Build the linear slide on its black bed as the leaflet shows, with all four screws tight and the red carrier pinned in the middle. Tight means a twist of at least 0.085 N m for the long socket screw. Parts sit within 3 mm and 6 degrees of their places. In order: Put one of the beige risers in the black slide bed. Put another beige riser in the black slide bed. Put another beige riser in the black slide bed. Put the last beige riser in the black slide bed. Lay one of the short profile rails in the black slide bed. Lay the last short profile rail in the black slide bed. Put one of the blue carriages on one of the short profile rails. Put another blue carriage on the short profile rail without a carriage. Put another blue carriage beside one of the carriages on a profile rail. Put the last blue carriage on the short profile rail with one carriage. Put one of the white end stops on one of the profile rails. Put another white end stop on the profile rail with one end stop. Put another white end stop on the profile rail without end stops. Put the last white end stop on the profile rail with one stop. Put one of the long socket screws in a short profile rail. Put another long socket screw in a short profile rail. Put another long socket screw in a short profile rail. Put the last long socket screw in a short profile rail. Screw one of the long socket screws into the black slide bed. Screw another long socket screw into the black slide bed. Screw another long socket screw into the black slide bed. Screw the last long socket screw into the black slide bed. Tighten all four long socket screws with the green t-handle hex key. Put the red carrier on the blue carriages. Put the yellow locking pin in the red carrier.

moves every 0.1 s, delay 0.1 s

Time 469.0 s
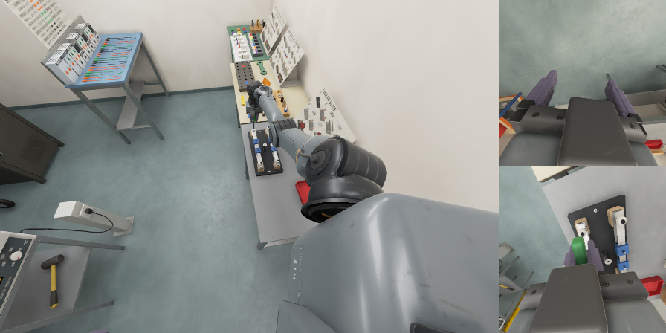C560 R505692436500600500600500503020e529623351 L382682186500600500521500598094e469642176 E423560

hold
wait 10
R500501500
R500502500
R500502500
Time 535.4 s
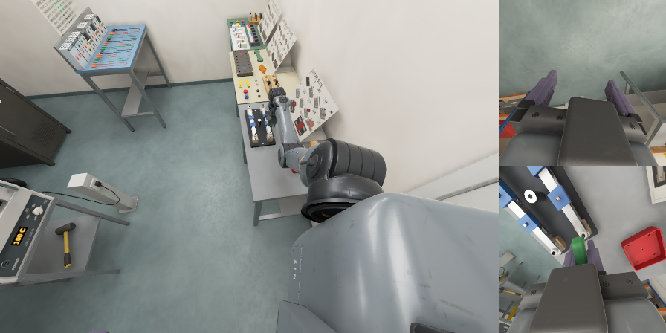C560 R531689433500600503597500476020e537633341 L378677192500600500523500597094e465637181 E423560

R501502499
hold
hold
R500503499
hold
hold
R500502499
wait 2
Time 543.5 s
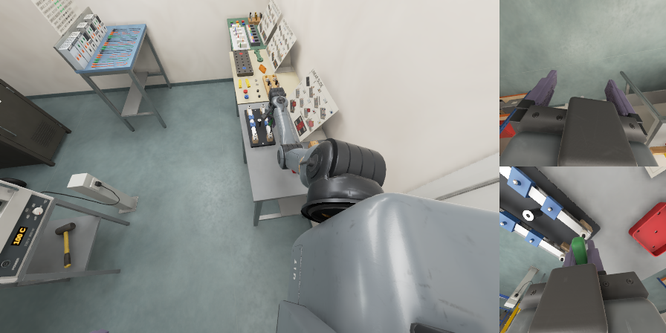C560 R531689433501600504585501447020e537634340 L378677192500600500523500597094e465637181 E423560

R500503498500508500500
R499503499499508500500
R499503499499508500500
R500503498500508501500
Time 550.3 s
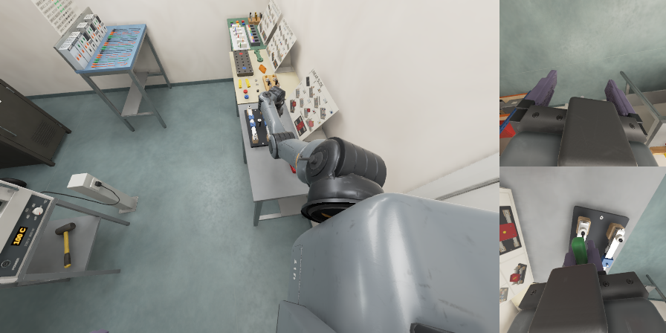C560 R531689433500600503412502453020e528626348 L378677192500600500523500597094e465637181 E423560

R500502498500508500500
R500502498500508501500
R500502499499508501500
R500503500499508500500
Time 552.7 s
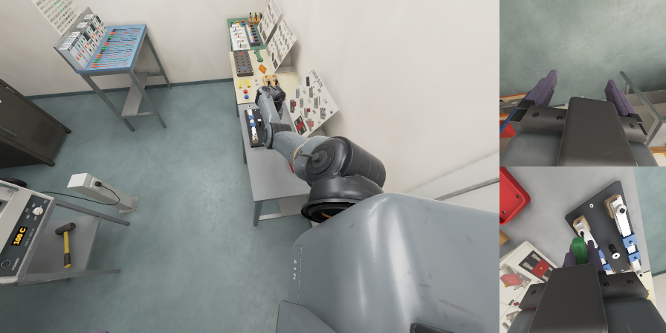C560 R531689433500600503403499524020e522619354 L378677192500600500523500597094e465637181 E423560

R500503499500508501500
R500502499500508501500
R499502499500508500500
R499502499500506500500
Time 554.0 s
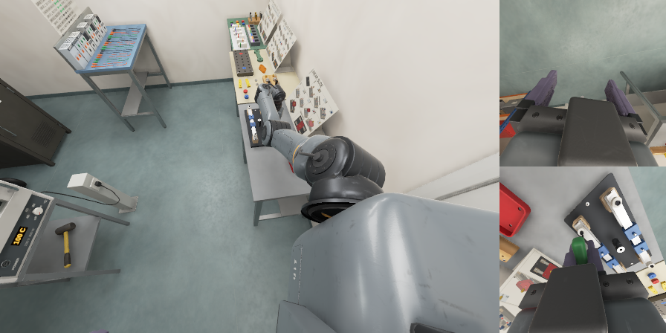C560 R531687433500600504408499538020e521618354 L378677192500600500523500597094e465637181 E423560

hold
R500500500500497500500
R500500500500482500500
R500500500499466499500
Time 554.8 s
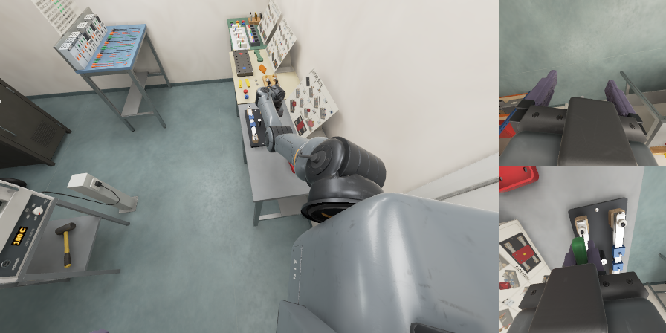C560 R531687433500600503402501479020e525623351 L378677192500600500523500597094e465637181 E423560

R500500500500458499500
R500500500500458499500
R500500500500458499500
R500500500500458499500
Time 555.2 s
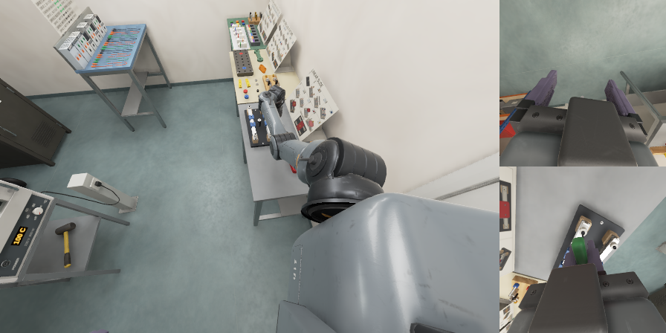C560 R531687433501600503442503419020e531629346 L378677192500600500523500597094e465637181 E423560

R500500500500458499500
R501500501500458499500
R500500500500458498500
R499500500500458498500
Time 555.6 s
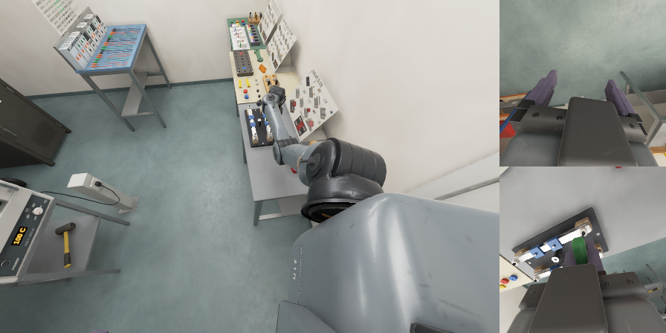C560 R531687433501600503504503400020e534632343 L378677192500600500523500597094e465637181 E423560

R500500500499458499500
R500500501499461499500
R500500500500477499500
R500500500500493500500
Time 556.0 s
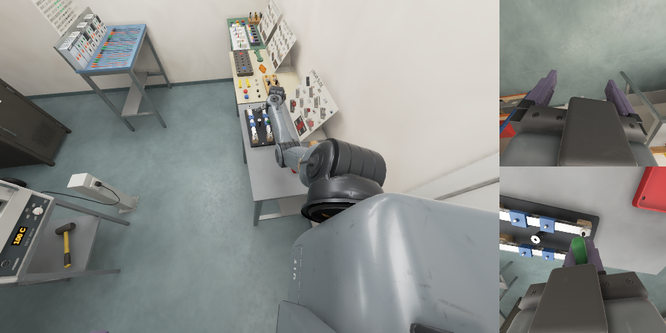C560 R531687433502600503559501419020e535633342 L378677192500600500523500597094e465637181 E423560

hold
hold
hold
hold
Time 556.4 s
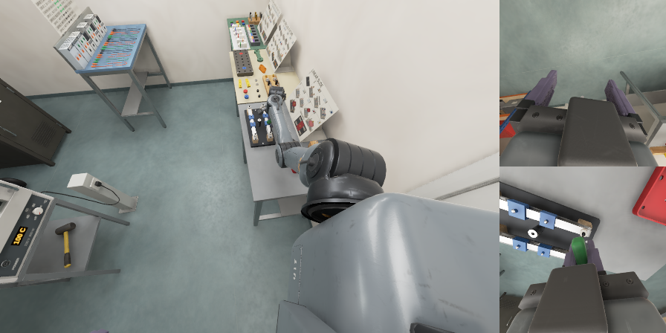C560 R531687433501600503561502421020e535633342 L378677192500600500523500597094e465637181 E423560

R500501500
R500502500
R500502500
R500502500
R500503500
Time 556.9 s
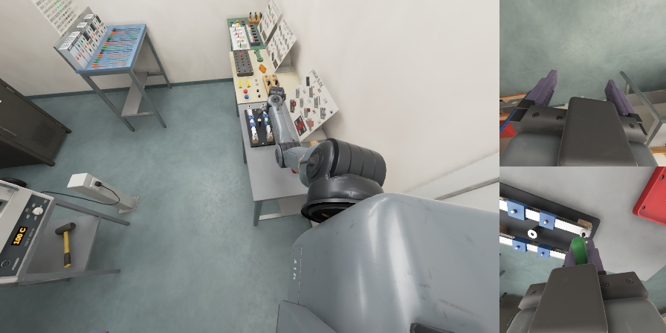C560 R531688433501600503561502421020e535633342 L378677192500600500523500597094e465637181 E423560

R500503500
R500503500
R500503500
hold
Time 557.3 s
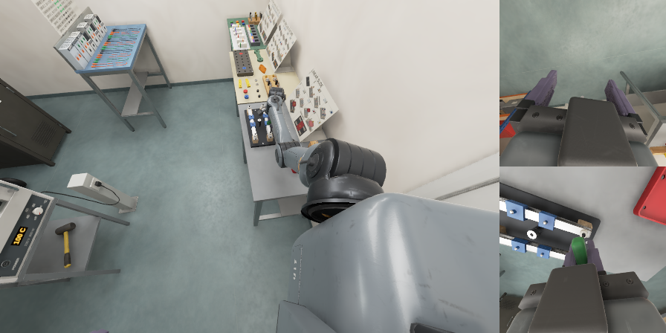C560 R531689433501600503561501421020e535633342 L378677192500600500523500597094e465637181 E423560

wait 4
R500502499
hold
hold
hold
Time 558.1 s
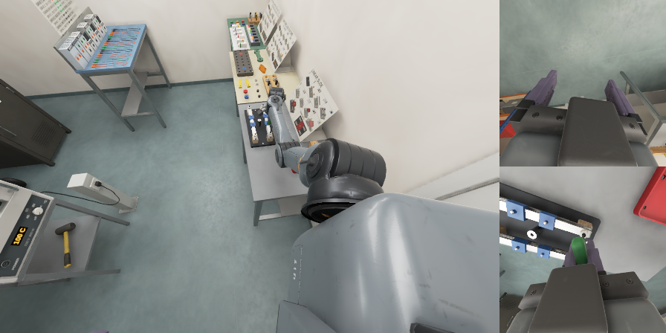C560 R531689433501600503561502421020e535633342 L378677192500600500523500597094e465637181 E423560

hold
R500499500
R500498500
R500497500
R500496500
R499497499501500499500
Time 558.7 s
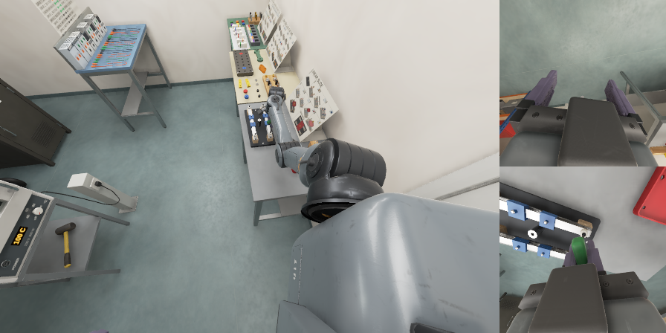C560 R531688433501600503561502421020e535633342 L378677192500600500523500597094e465637181 E423560

hold
R500500500500500500500
hold
hold
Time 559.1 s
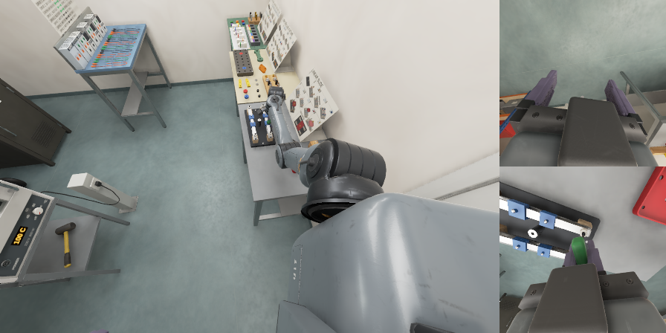C560 R531687433502600504561502421020e535633342 L378677192500600500523500597094e465637181 E423560

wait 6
R501500500
hold
hold
hold
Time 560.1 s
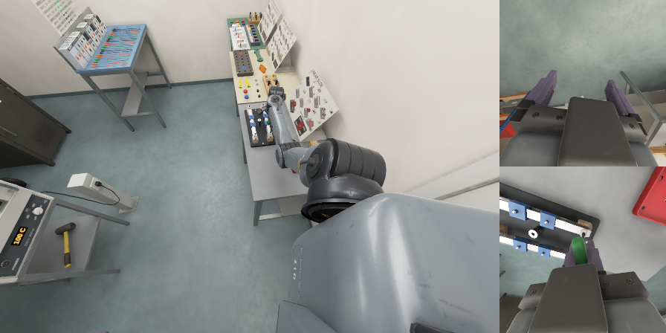C560 R531687433502600504561502421020e535633342 L378677192500600500523500597094e465637181 E423560

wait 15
R501500500
R501502500
R500503500
R499503500
R500502501
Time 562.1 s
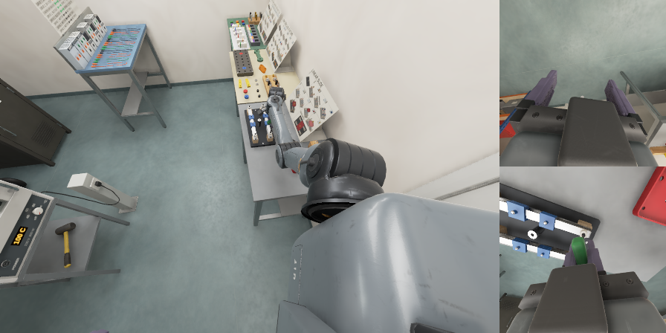C560 R531688433502600504561502421020e535633342 L378677192500600500523500597094e465637181 E423560

R500502500
R500503500
R500503500
R500504500
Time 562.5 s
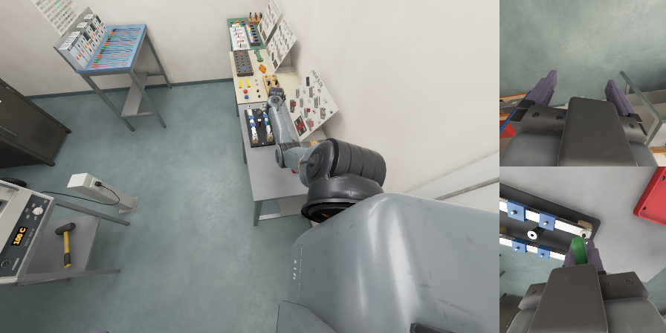C560 R531689433502600503561501421020e535633342 L378677192500600500523500597094e465637181 E423560

hold
R500503499
hold
hold
hold
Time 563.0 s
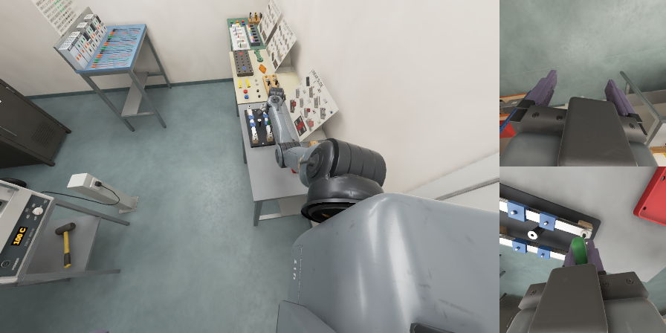C560 R531689434502600504561502421020e535633342 L378677192500600500523500597094e465637181 E423560

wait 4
R500499499
R500498499
R500497500
R500496501
hold
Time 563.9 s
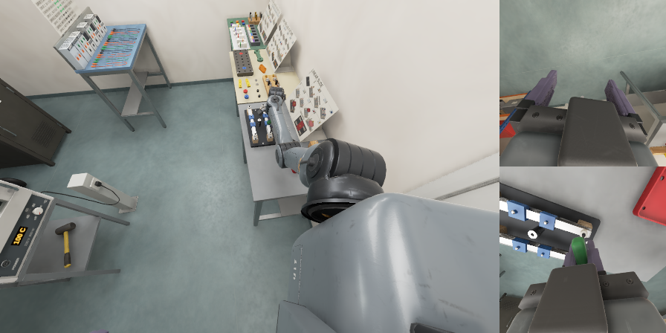C560 R531688433502600504561502421020e535633342 L378677192500600500523500597094e465637181 E423560

R500499500
hold
hold
R500499500500490500500
R500499500500473499500
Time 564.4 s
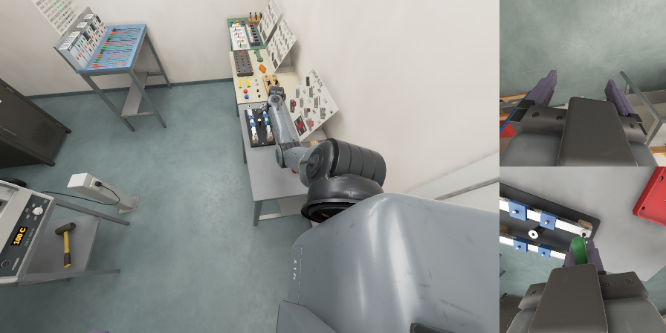C560 R531687433502600504566502425020e535633342 L378677192500600500523500597094e465637181 E423560

R501500500500462499500
R500501500500458499500
R500500500500458499500
R499499501499458498500
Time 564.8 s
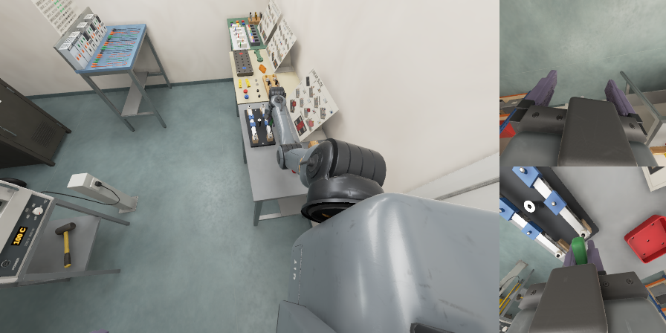C560 R531688433501600504595500469020e536634341 L378677192500600500523500597094e465637181 E423560

R500499501499458498500
R501500500500458499500
R500501499500458499500
R500500499500458499500
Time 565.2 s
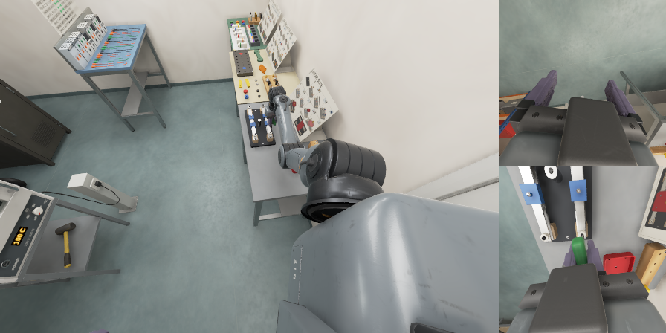C560 R531688433501600505591497541020e538634341 L378677192500600500523500597094e465637181 E423560

R500499501499458499500
R500500501499458498500
R499500500500459498500
R500500500500458499500
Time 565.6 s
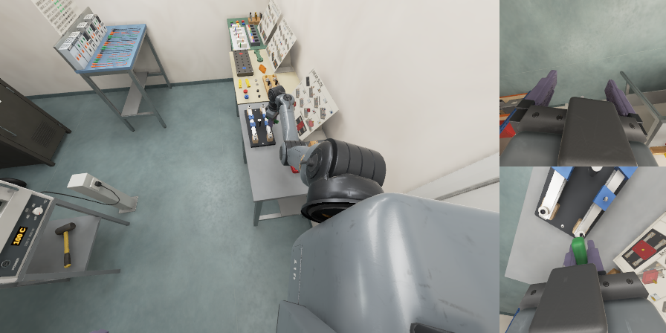C560 R531687433501600505548496588020e539632343 L378677192500600500523500597094e465637181 E423560

R500500500499458499500
R501499501499458499500
R500499500500468499500
R500500500500486500500
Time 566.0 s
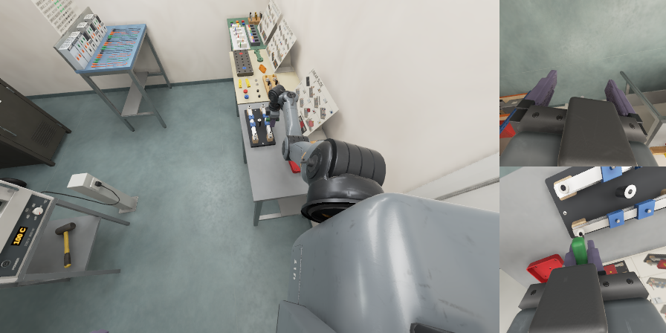C560 R531687434500600504494496600020e541629346 L378677192500600500523500597094e465637181 E423560

R499501499500497500500
hold
R500500500
R500499500500500500500
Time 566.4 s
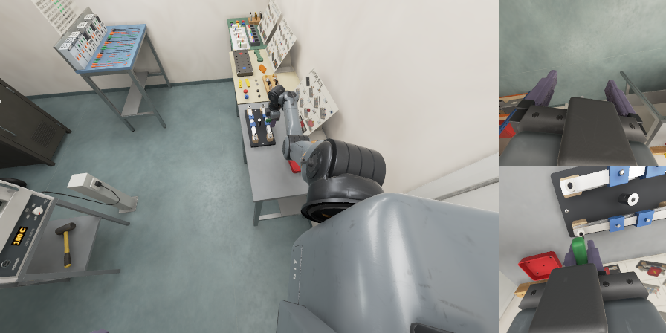C560 R531688433500600504487496599020e542629347 L378677192500600500523500597094e465637181 E423560

hold
R500500500
hold
hold
R500501501
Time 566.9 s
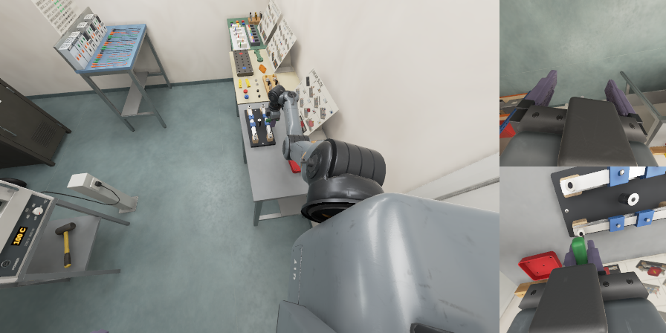C560 R531687433500600504487496599020e542629347 L378677192500600500523500597094e465637181 E423560

R500503501
R500503500
R500503499
R500503500
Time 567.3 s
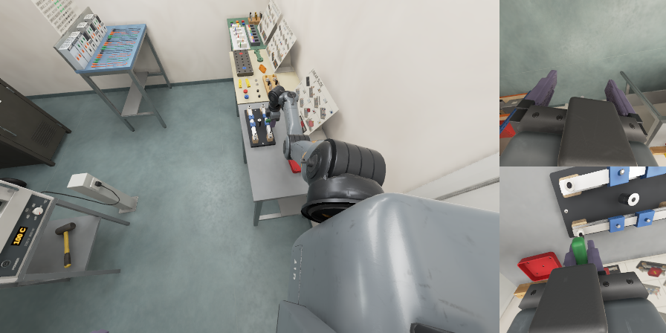C560 R531689433500600504487496599020e542628347 L378677192500600500523500597094e465637181 E423560

R500503500
R500503500
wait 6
R500502499
hold
hold
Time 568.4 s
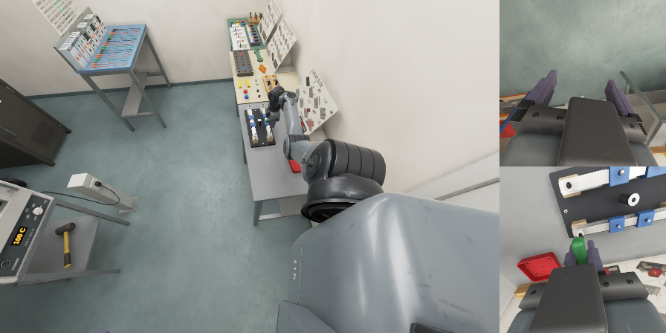C560 R531689434500600504487496599020e542628347 L378677192500600500523500597094e465637181 E423560

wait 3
R500501499
hold
R500500499
R500500498
hold
R500500499
R500500499
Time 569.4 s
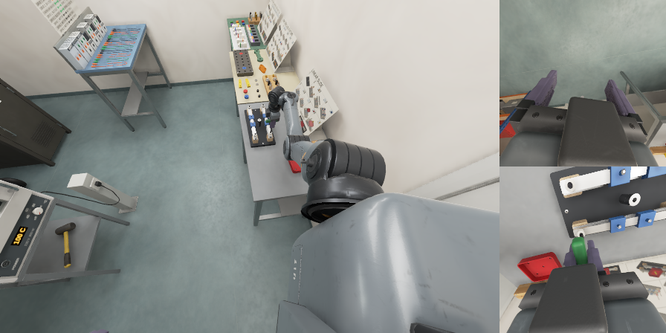C560 R531689433500600504487496599020e542629347 L378677192500600500523500597094e465637181 E423560

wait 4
R500501500
R500502500
R500503500
R499503500500502500500
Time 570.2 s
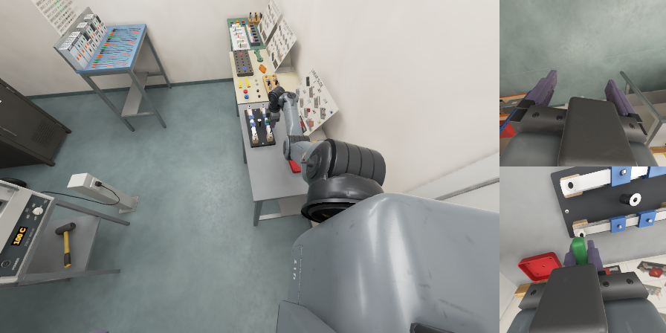C560 R531689433500600504487496599020e542629347 L378677192500600500523500597094e465637181 E423560

R499503499500506500500
R500503498500508501500
R500503498500509501500
R499503499500509500500
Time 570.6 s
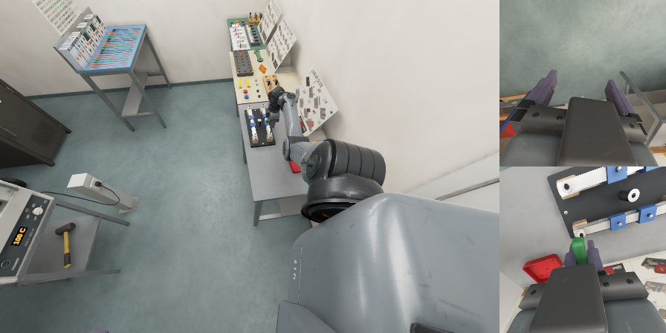C560 R531689433500600504498496600020e542630346 L378677192500600500523500597094e465637181 E423560

R499503499500509500500
R500503499500510501500
R500503499500510501500
R500503498500509501500
